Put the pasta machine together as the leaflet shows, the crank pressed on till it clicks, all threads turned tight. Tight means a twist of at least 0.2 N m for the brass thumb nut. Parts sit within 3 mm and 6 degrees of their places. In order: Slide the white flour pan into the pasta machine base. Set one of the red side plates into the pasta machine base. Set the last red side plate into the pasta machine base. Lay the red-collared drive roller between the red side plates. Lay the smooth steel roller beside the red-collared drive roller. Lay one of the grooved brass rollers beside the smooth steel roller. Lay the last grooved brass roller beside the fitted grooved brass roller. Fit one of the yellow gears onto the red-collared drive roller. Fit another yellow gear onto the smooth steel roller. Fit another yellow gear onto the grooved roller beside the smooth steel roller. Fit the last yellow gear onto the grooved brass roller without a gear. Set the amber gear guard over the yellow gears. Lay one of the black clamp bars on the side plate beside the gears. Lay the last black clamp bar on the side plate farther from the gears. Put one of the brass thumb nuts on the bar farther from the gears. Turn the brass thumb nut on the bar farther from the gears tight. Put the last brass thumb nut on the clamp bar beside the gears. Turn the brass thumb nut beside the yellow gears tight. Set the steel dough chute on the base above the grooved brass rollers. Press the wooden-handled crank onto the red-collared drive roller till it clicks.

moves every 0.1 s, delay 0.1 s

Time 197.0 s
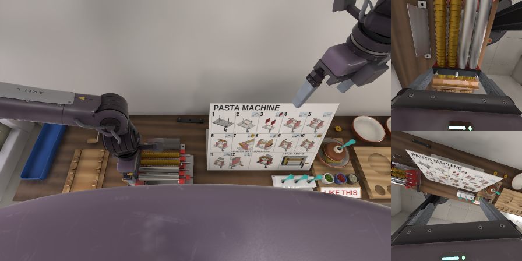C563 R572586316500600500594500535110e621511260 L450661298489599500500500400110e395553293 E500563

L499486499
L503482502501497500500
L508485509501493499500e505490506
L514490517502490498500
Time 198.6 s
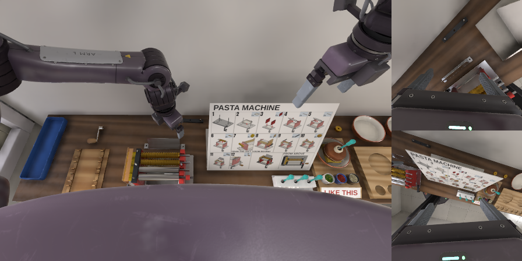C563 R572586316500600500594500535110e620511260 L481655337500599510573507432110e418555307 E500563

L521500527504484496500
L520501526504484497500
L519503526503483497500
L517506523503483496500
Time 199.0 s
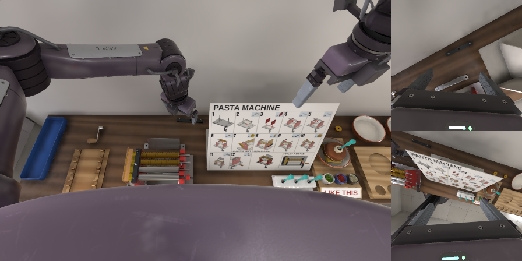C563 R572586316500600500594500535110e620511260 L490656350501599515588506453110e427559310 E500563

L514512517504484497500
L509518512504484497500
L504524507503483496500e512516499
L501529504503483496500
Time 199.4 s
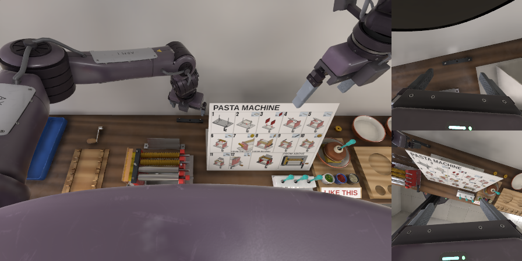C563 R571586315500600500594500535110e620511260 L495664356502598520597503477110e434565310 E500563

L500532501504484497500
L499530500503487498500
L499523501502493498500
L500513501501498499500
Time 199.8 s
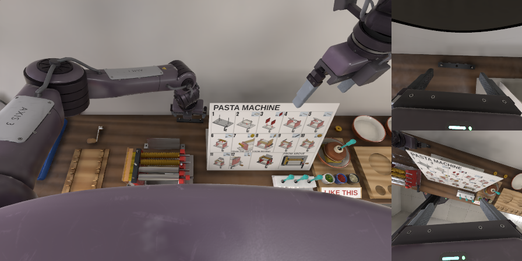C563 R571586315500600500594500535110e620511260 L495677357501597524600500496110e437574308 E500563

L499505500
hold
hold
hold
hold
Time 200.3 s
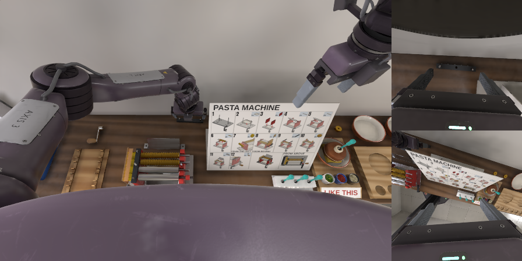C563 R571586316500600500594500535110e620511260 L495678357501597524600500496110e437574308 E500563

hold
L498499499
hold
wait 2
L499507501
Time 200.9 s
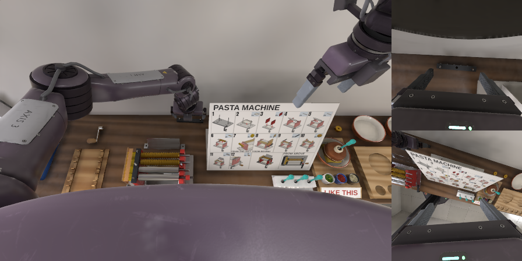C563 R571586315500600500594500535110e620511260 L495678357501597524600500496110e437574308 E500563

L499515503
L500517503
L500515502
L499513502
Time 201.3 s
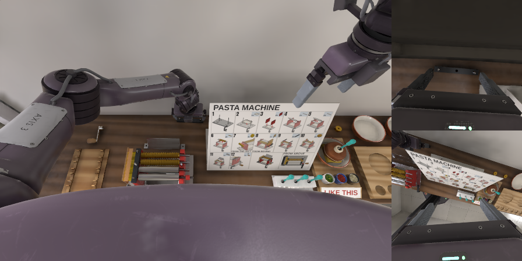C563 R571586316500600500594500535110e620511260 L495685359501597524600500496110e441578306 E500563

L499510502
L499505500
hold
hold
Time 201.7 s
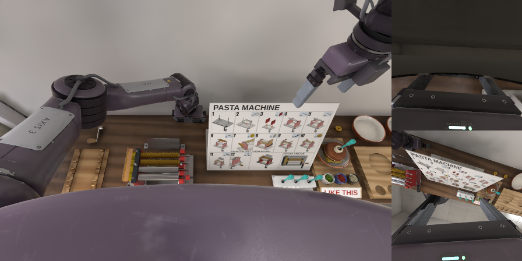C563 R571586315500600500594500535110e620511260 L495688360501597524600500496110e443580306 E500563

L499499499500500500460
L499499499500500500460e505496501
L499499498500500500460e503498500
Le503500500
L498500498500500500490
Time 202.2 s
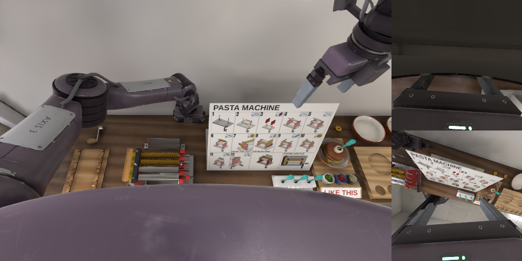C563 R571586316500600500594500535110e620511260 L495688360501597524600500496101e443579306 E500563

L498499499500500500490
L498495499500500500490
L499486498
L499480494500503500500
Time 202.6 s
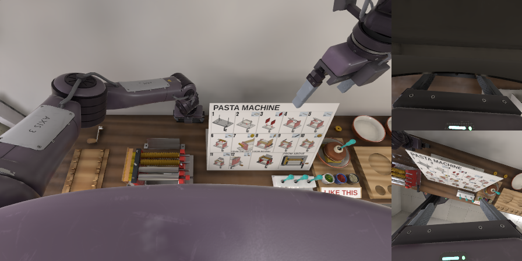C563 R571586315500600500594500535110e620511260 L495687360501597524600500496100e442578307 E500563

L497479486500509500500
L495479478500514500500
L494479474500516500500
L494479471500517499500e476482501
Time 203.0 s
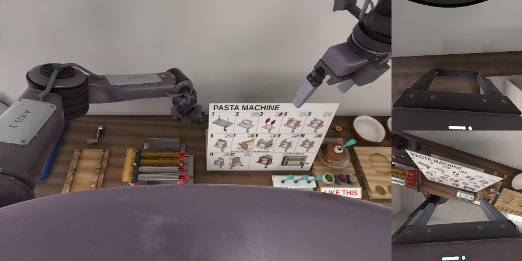C563 R571586315500600500594500535110e620511260 L494678353504597524598500481100e431572307 E500563

L494479471500518499500
L495479471500519500500
L495479471500518500500
L494479471500518500500
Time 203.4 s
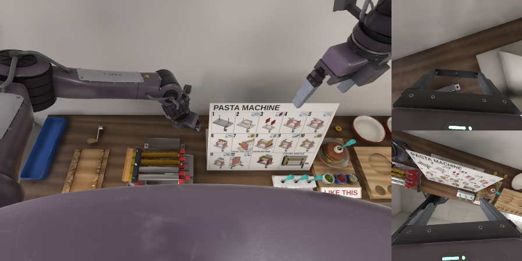C563 R572586316500600500594500535110e620511260 L492668341511597522589500454100e420564306 E500563

L494479470500518500500
L494479471499518500500e484483496
L494479471499518500500
L494480471500518500500
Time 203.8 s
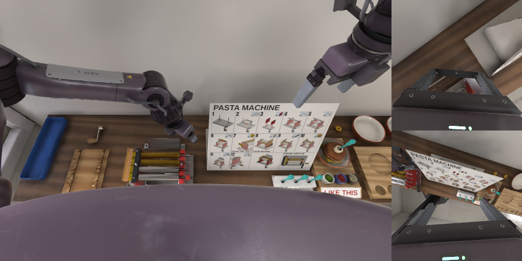C563 R572586316500600500594500535110e621511260 L490659328517597518573500431100e411557304 E500563

L494479471500518500500
L494479470500518500500
L494479470500518500500e487485493
L494479470500518500500e488483494
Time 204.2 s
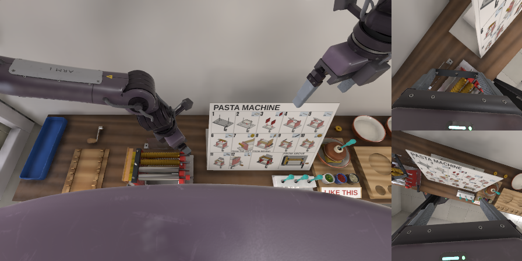C563 R572586316500600500594500535110e620511260 L488650315521597513551500414100e404550300 E500563

L494479470500518500500
L494482471500518500500
L494486474500518501500
L496497480500518500500
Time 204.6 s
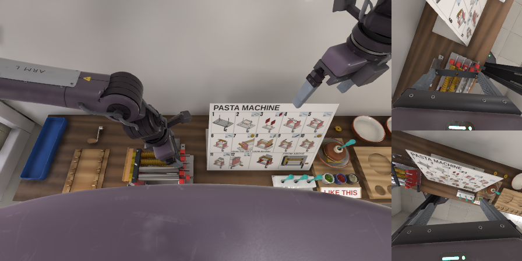C563 R572586316500600500594500535110e621511260 L485642303524597507525500403100e400546297 E500563

L498514488499518500500
L501524494499514500500
L504525498500507500500
L504518499501502500500
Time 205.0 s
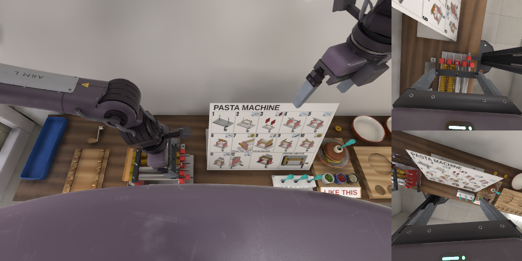C563 R572586316500600500594500535110e621511261 L485648298524597500501499400100e402550298 E500563

hold
hold
hold
hold
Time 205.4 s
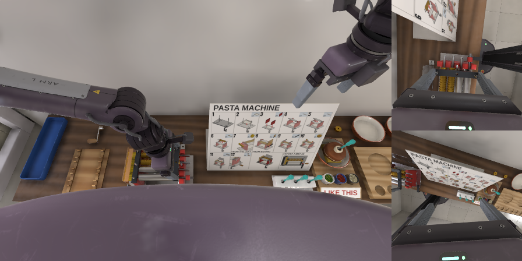C563 R572586316500600500594500535110e620511260 L486652298524597500501500400100e402552299 E500563

L500500499
L502501500
L504501500500500499500
L505501499
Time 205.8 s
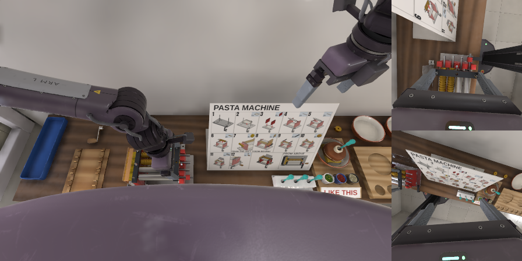C563 R572586316500600500594500535110e621511260 L487652298524597500501500400100e403552299 E500563

L505501498e505498505
L504501498500500499500
L504501499
L503502499
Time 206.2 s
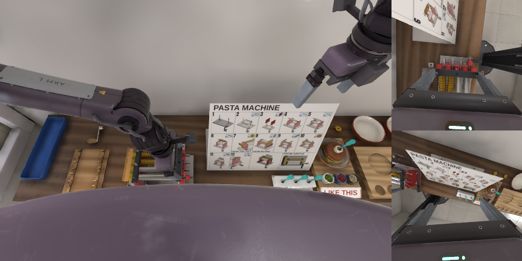C563 R572586316500600500594500535110e620511260 L489653298526597500501500400100e405552300 E500563

L502503499
L501504499
L500504499
L499504499
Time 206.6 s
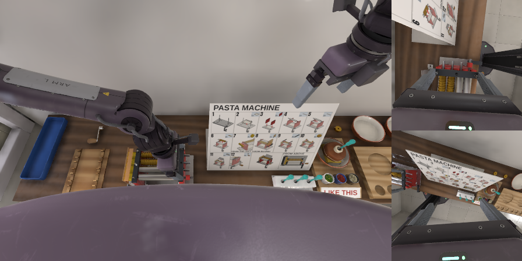C563 R572586316500600500594500535110e620511260 L490654298526597500501500400100e406554301 E500563

L499504499
L499505499
L499505499
L499504499
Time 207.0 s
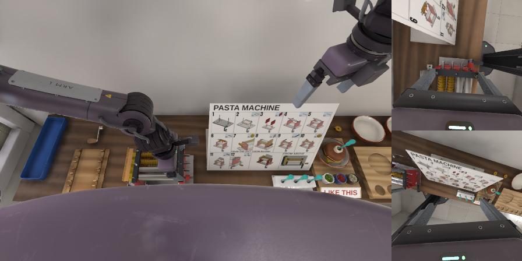C563 R572586316500600500594500535110e621511260 L490657298526597500501500400100e406555301 E500563

L500503500
L501502501
hold
L498500499
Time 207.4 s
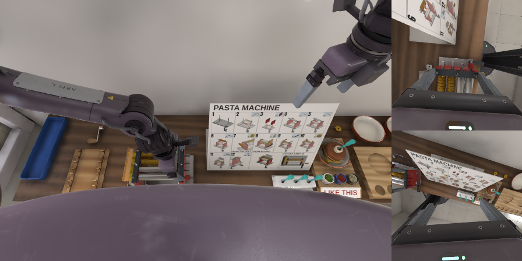C563 R572586316500600500594500535110e621511260 L491658299526597500501500400100e407556301 E500563

L496500498
L496501497
L500501497
L502501496
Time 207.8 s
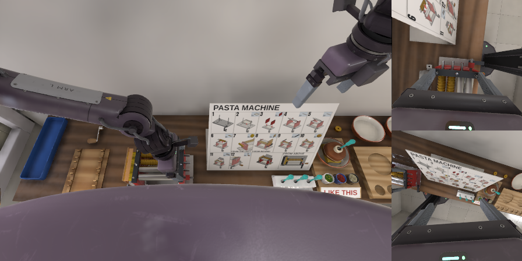C563 R571586316500600500594500535110e620511260 L490658298526597500501500400100e406556301 E500563

L502500498
L501500499
L500501499
L500502499
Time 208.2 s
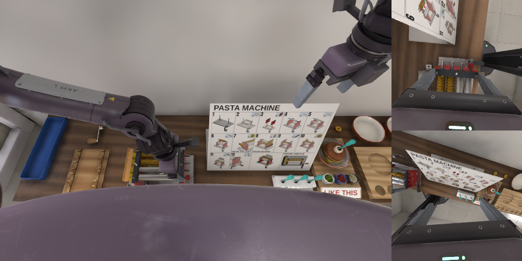C563 R572586316500600500594500535110e621511260 L491659298525597500501500400100e407556301 E500563

L500503499
L499503499
L499502499
hold
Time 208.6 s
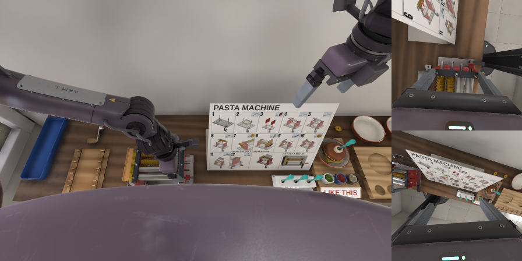C563 R572586316500600500594500535110e620511260 L490660298526597500501500400100e407557301 E500563

hold
L499500499500500500510
hold
hold
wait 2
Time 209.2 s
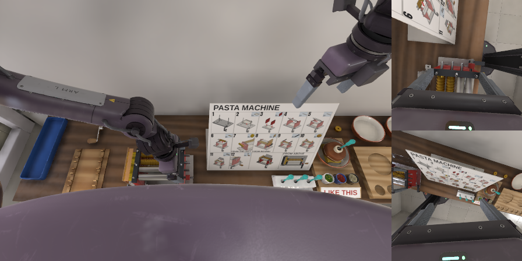C563 R572586316500600500594500535110e620511260 L490660298526597500501500400110e407557301 E500563

hold
L500495499
L500488499
L499481499
L499477499e496485500
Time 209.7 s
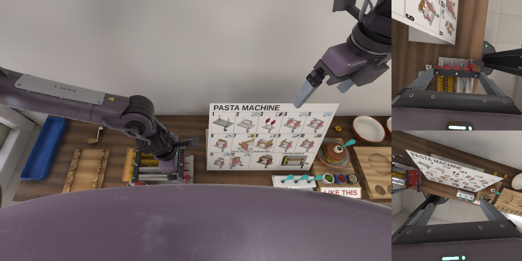C563 R572586316500600500594500535110e621511260 L490658298526597500501500400110e406556301 E500563

L499471499e495481500
L499465499e496479498
L499466499e496480497
L499475499e498486498
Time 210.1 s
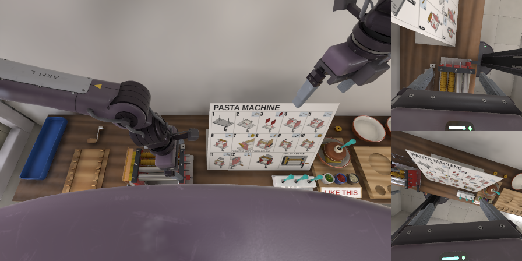C563 R572586316500600500594500535110e620511260 L490643298526597500501500400110e404545300 E500563

L499485499e497492498
L500494499e500497500
hold
hold
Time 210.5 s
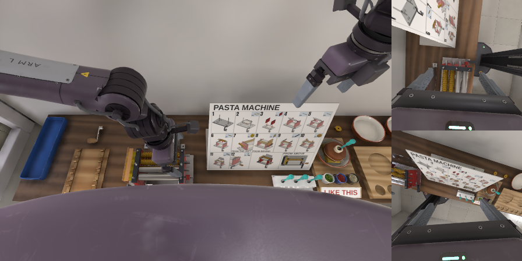C563 R572586316500600500594500535110e620511260 L490638298526597500501500400110e403544300 E500563

hold
hold
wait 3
B500499500
B500495500
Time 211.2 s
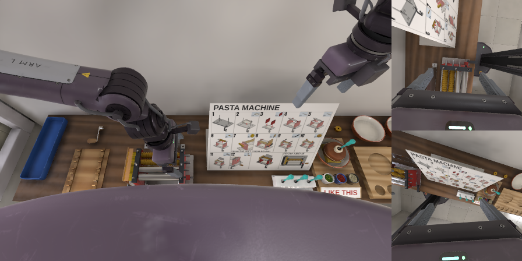C563 R572586316500600500594500535110e621511260 L490638298526597500501500400110e403544300 E500563

L500500499 B500490500
B500485500
B500480500
B500476500
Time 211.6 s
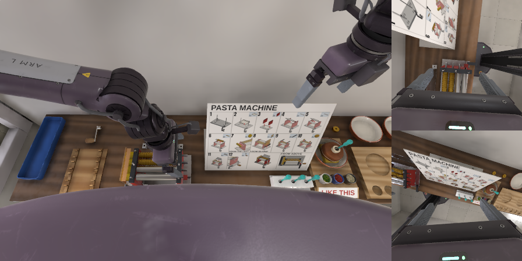C563 R572586316500600500594500535110e623511260 L491638298526597500501500400110e406544300 E500563

B500471500
B500467500
B500462501
B500459501
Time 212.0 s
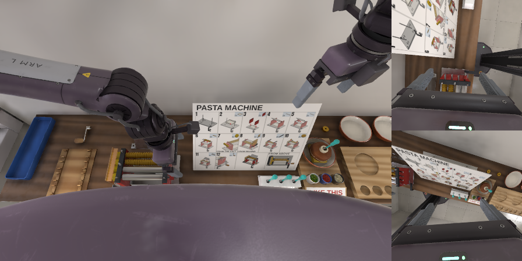C563 R572586316500600500594500535110e623511260 L491638298526597500501500400110e406544300 E500563

B500455500
B500452500
B500449500
B500446501
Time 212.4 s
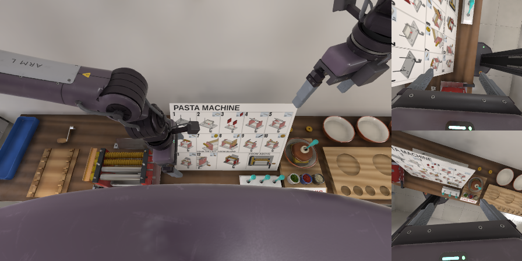C563 R572586316500600500594500535110e624511260 L491638298526597500501500400110e407544300 E500563

B500443501
B499441500
B499441500
B500440500
